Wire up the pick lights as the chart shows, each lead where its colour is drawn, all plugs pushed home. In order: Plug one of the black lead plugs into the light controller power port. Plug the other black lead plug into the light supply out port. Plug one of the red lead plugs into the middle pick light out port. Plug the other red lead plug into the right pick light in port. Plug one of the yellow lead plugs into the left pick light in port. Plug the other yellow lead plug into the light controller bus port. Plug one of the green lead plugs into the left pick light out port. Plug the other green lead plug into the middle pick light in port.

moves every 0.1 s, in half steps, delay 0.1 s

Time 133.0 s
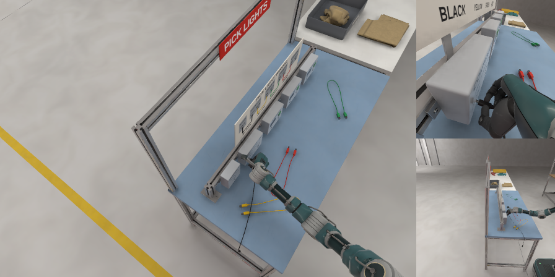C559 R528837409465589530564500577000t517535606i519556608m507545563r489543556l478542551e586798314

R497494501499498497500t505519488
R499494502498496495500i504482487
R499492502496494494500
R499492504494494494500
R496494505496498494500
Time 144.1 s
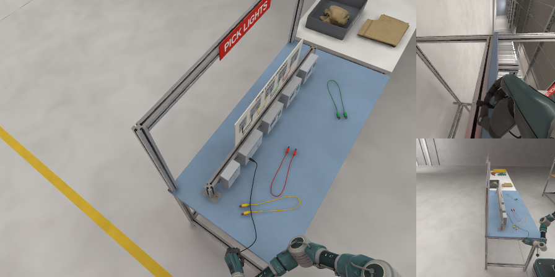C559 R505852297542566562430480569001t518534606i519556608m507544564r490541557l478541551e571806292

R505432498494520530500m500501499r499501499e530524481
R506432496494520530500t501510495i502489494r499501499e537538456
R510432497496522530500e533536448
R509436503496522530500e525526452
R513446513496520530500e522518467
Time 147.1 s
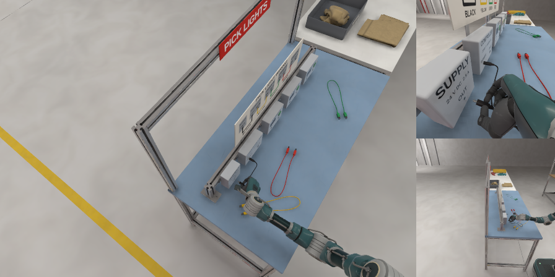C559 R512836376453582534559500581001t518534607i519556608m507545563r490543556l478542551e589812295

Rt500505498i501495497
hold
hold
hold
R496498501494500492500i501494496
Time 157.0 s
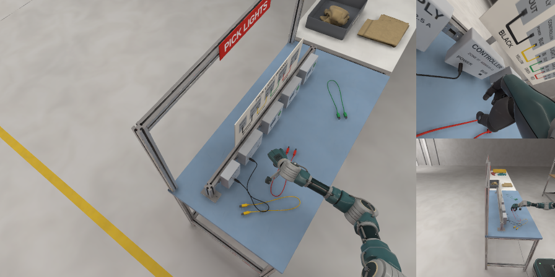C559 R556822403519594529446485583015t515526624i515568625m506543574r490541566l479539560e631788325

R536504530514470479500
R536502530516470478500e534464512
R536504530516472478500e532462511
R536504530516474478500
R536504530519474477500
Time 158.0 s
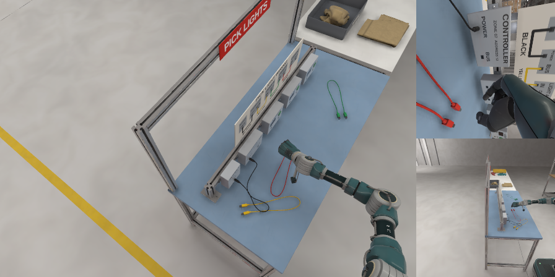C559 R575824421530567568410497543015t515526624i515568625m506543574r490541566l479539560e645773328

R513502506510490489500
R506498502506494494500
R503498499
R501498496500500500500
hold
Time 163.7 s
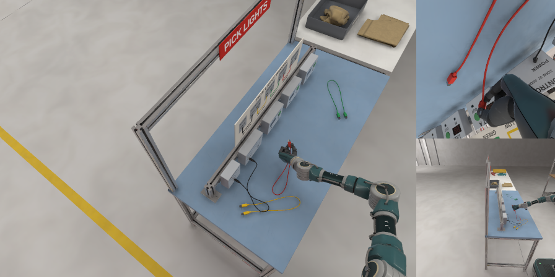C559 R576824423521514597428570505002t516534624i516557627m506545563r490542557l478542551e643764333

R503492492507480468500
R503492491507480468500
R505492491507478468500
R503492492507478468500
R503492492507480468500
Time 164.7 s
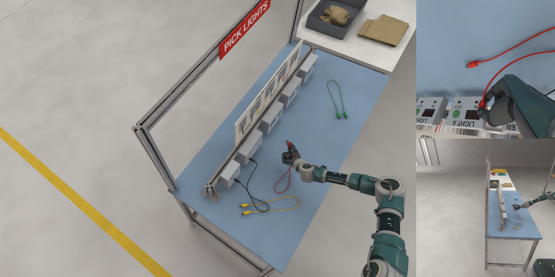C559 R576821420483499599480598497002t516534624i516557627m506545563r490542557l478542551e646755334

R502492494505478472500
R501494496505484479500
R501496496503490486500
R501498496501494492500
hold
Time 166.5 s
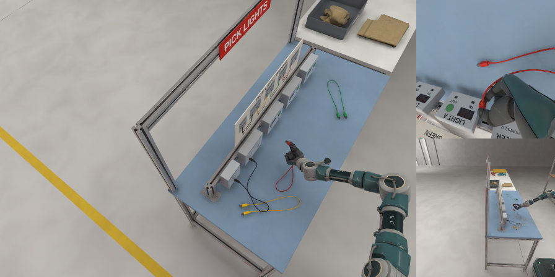C559 R578819422469500595500600500002t516534624i516557627m506545563r490543556l478542551e649753338

B502473498
B503469498
B503465498
B503462497
B503459497
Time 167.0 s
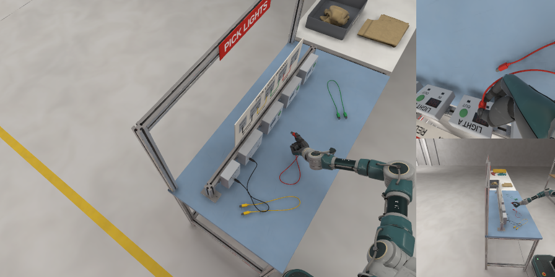C559 R588820438469501595500600500002t515534624i516557627m506545562r490543556l478542551e658753352

B503456497
B503454497
B503453497
B503453497
B504452496
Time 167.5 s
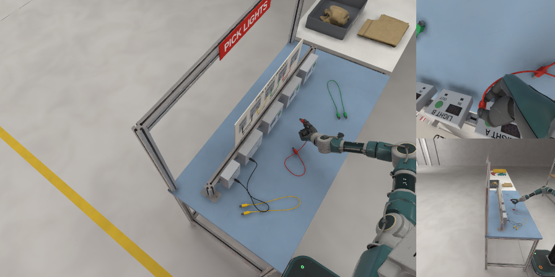C559 R602820457470501596500600500002t515534624i516557627m506545562r490543556l478542551e669753368

B504453496
B504454497
B503456497
B503458497
B503462497
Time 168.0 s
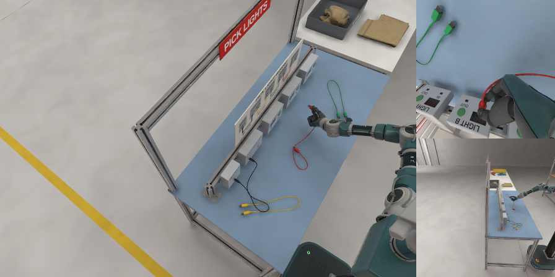C559 R617820479472501596500600500002t515534624i516557627m506545562r490543556l478542551e684753389

B503465498
B502469498
B502474498
B502479498
B501484499
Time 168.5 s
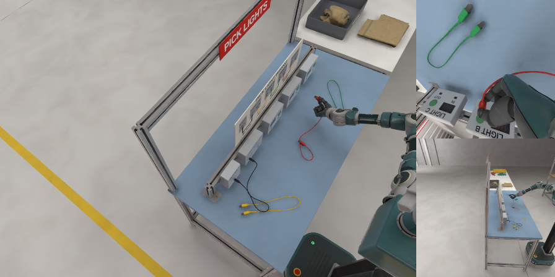C559 R628819494472500596500600500002t515534624i516557627m506545562r490543556l478542551e695752406

B500489500
B500494500
hold
hold
hold
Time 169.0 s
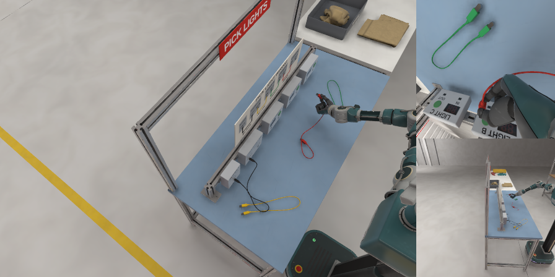C559 R630819496473500596500600500002t515534624i516557627m506545562r490543556l478542551e697752409

hold
R501500498
R495506502
R486514510498498499500
R472526520494494498500
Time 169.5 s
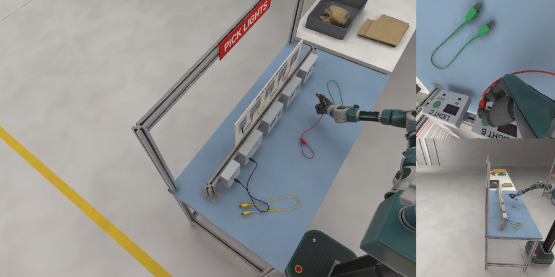C559 R629821498472501596500600499002t515534624i516557627m506545562r490543556l478542551e696755409

R463536527492494497500
R455542533492494497500
R452544536492494497500t500513497i502486495
R452538534494494498500t501515496i503484494
R457532532494494498500t501517495i503482493
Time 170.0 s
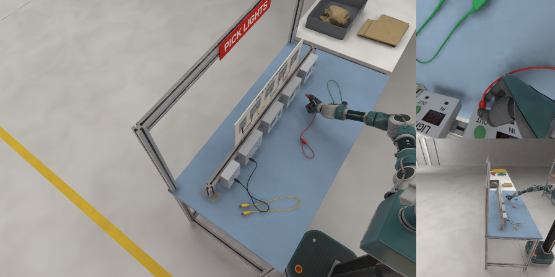C559 R618832507467507594503600493002t515534625i516556626m506545562r490543556l478542551e684765411

R464518524t502519493i503480492
R471506517498498499500t502521493i503478491
R480500508t502519493i504480492
R490498503t502513496i503486495
R496498499t501511497i502488496
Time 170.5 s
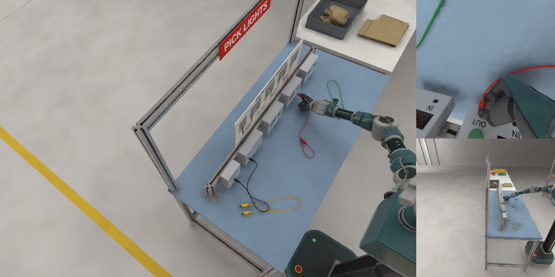C559 R610836513465510593504600491001t514534625i516556626m506545562r490543556l478542551e670771412

hold
hold
Ri502487496
hold
R501498496502502507500
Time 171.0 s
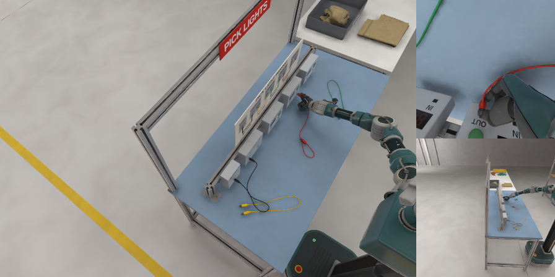C559 R609835513465510593504600491002t514533625i516556627m506545562r490543556l478542551e670771413

R501498498502502511500
R500498500502502511500
R498498499501500509500
R496500499501500504500
R496498499
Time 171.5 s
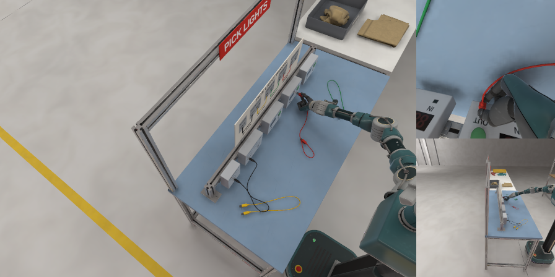C559 R609835514465506594496600492002t514533625i516556627m506545562r490543556l478542551e670772412

R494496500
R492496499
R492498499499500497500
R492496499
R491496501t501514496i502485495
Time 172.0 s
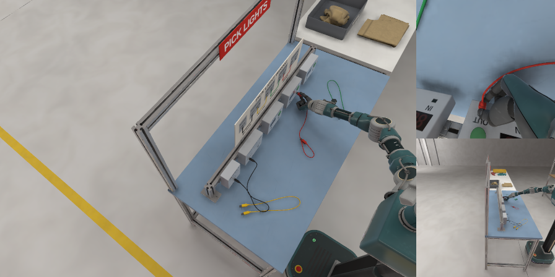C559 R608835515466507594497600492002t514533625i516556627m506545562r490543556l478542551e668772412

R489496501498500499500t502516495i503483494
Rt502518494i503481493
R494496498t502520493i503479491
Rt502522492i503477490
Rt502523492i503477490
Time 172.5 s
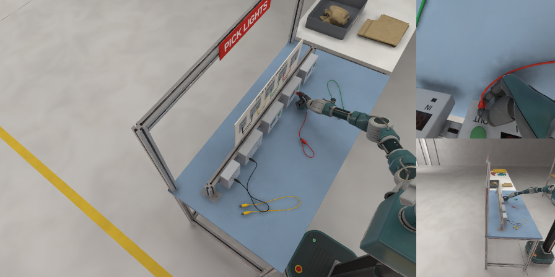C559 R607835516466508594497600491001t516533625i521555627m506545562r490543556l478542551e665772413

hold
R497498497t502526490i502474488
R495498496502502501500t504534485i505466482
R493500495501506504500t504535484i506465481
R492500493500508506500
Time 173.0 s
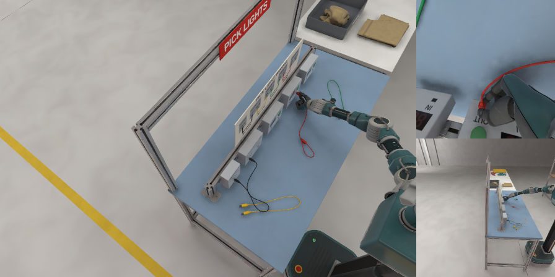C559 R607836516468507595496599491001t515534625i516555626m506545562r490543556l478542551e665772412

R491500495501508504500
R491498497499504502500
R487496500498500499500
R484494503499500497500
R482494504499500497500
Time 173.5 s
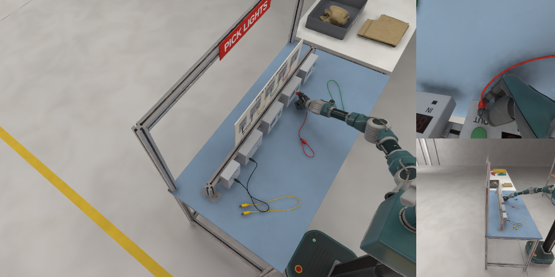C559 R606836516472508596495599490001t515534625i516555626m506545562r490543556l478542551e663773412

R482494504497498497500
R479492505
R477492507498498499500
R478494507497498497500
R479494505
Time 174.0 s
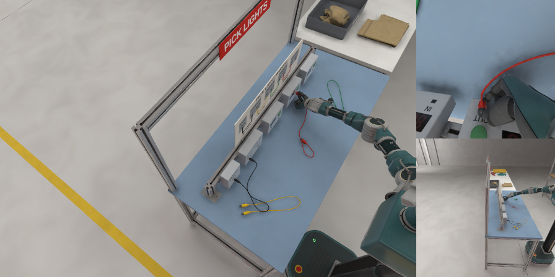C559 R605835517473511595498599488001t516534625i516555626m506545562r490543556l478542551e659772413

R479494505
hold
hold
R487496502503498503500
R492496497504498506500
R496496494
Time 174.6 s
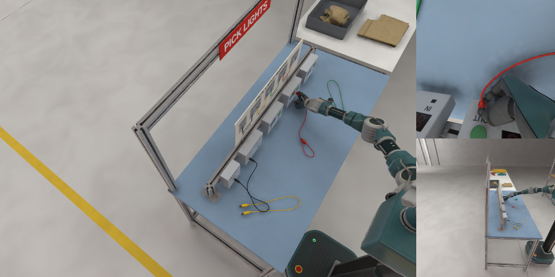C559 R605835516472510596497599488001t516534625i517555627m506545562r490543556l478542551e660772413

R497496490502498505500t503526489i505473487
R497496490t501509497i502490497
Rt500499500i500501500
Rt500499500
Rt500499500i499502500
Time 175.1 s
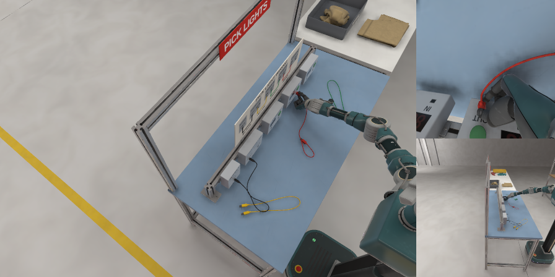C559 R605835516471509595495599490003t516533625i517557627m506545562r490543556l478542551e663773413

Rt500498500
Rt499495500i499506499m500500502r500499501l500499501
Rt500491500i499512498r500499502l500499504
Rt500493500m500500505r500498506l500499503
Rt499497499i499506499m500499508r500499504l501499505
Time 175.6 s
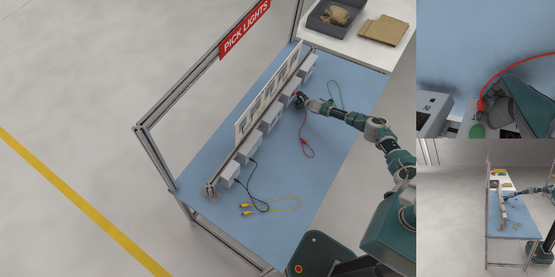C559 R605835516471508595495599490014t516526625i516566626m506545564r490542558l478541553e663772413

Rr500497504l501499504
Rt500501500m500499504r500498503l501499504
R502498494t500501500i500499500m500500502r500499503
R507498479m500500502
R513496462m500500502l500500501
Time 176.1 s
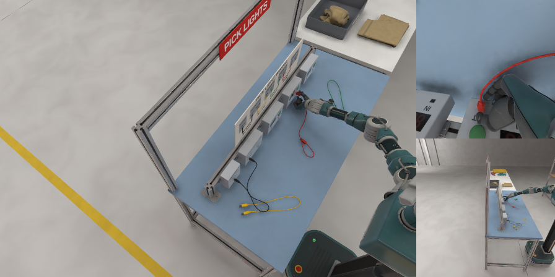C559 R605835515471508595495599490016t515525624i515570625m506543572r490539564l479539559e663773413

R520494450i500499500m500500502r500501501
R525488445r500501501
R532468445r500501501
R536446451
R529432453r500500501
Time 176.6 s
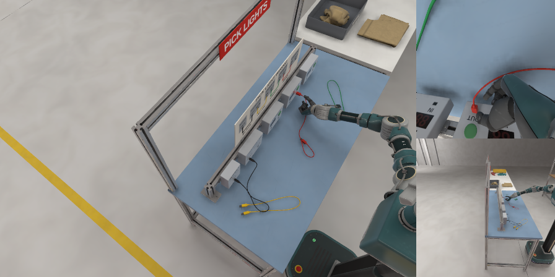C559 R613829501471509595495599489015t515525624i515569625m506543574r490540565l478539560e683766411

R516430455499502504500
R501444449490504509500
R487464440481504517500
R481484428477504524500
R477496420474506525500
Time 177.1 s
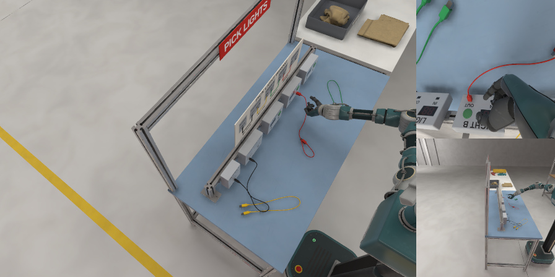C559 R613818486472516595483596478015t515525624i515569625m506543574r490540566l478539560e694754410

R476502417472506526500
R476504417472506526500
R476504416472506526500
R476504416474506527500
R476504416473504529500
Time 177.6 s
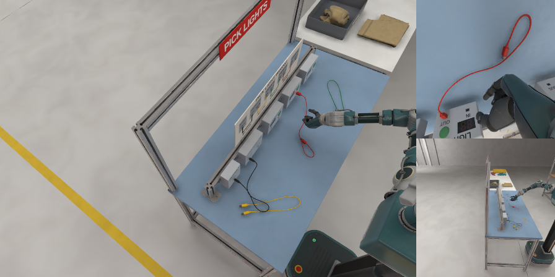C559 R606819464472534590460581457015t515525624i515569625m506543574r490540566l478539560e698749409

R478506418471504528500
R478506418472506526500
R478506418472506526500
R476504416474504527500
R478504416474504527500
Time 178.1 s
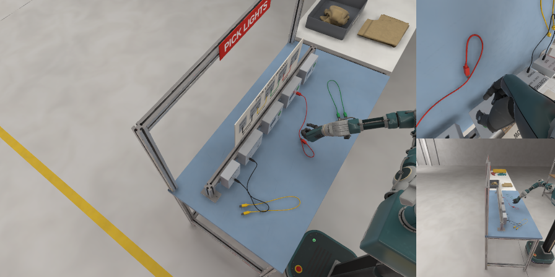C559 R600821442466548581440555442015t515525624i515569625m506543574r490540566l478539560e701746408

R478506416472506526500
R478506418472506526500
R478506418472506526500
R479508419474506527500
R479506425474504527500
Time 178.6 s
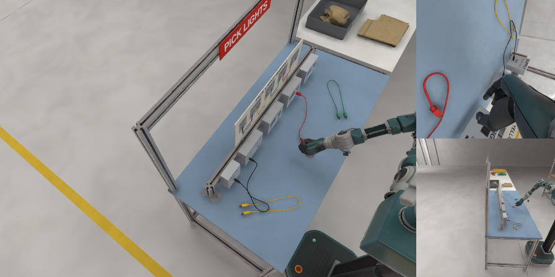C559 R594823422458558570428526436015t515525624i515569625m506543574r490540566l478539560e702747407

R482506435474504527500
R489504454478504520500
R493502470487504514500
R494498487494502506500
hold
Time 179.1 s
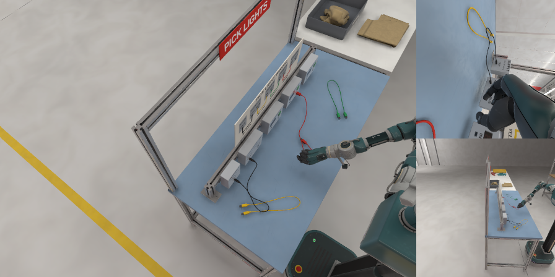C559 R591825409450562561423500436015t515525624i515569625m506543574r490540566l478539560e704754404

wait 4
R499500497
hold
hold
hold
B500497500
B500490500
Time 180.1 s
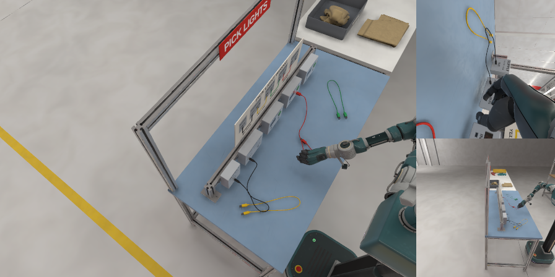C559 R591825410450562561423500436015t515525624i515569625m506543574r490540566l478539560e704754404

B500479501
B501470501
B501462502
B501458502
B501458502
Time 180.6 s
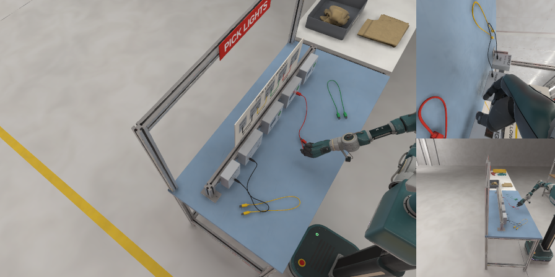C559 R598825421450562560423500436015t515525624i515569625m506543574r490540566l478539560e711754414

B501461501
B501466501
B501474501
B500485501
hold
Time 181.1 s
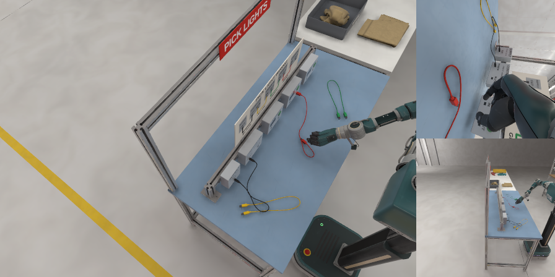C559 R609825437449562560424500436015t515525624i515569625m506543574r490540566l478539560e722754432

hold
hold
hold
hold
hold
